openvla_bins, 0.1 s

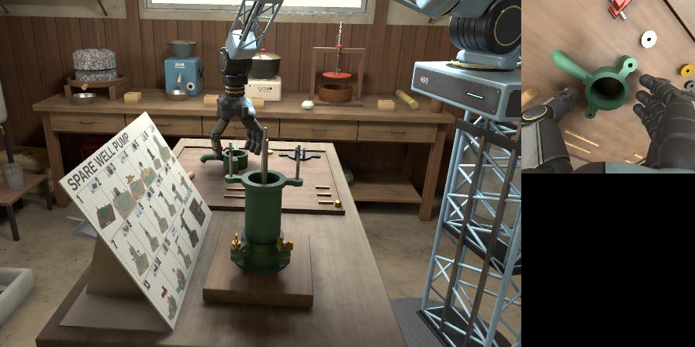R -79 -77 1380, -1 93 38, 84 -20 50, 101, tips 0 -64 176, 30 61 178, 0 61 178, -30 61 178. Base. Camera 1392, 2 -93 -37

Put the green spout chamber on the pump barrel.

128 133 130 128 128 128 171 128 128 128 128 128 128 128 128 128 128 128 128 128 128 128
